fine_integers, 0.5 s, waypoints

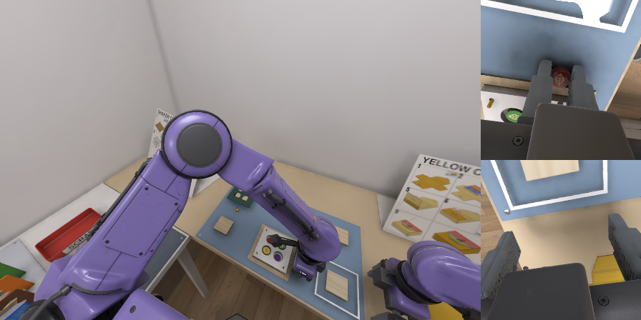R 345 -257 60, 0 0 -100, 100 -10 0, 94. L 350 -69 17, 0 0 -100, -100 10 0, 20. Base. Camera 129 32 591, 71 29 -64, 38 -92 0
34502,-25717,6016,23244,21121,8,9400,35026,-6884,1681,21075,-23272,-17,2030,0,0,0

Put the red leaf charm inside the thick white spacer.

34504,-25698,6024,23242,21119,4,9400,35248,-6382,4039,22152,-22220,-33,1639,1,0,1
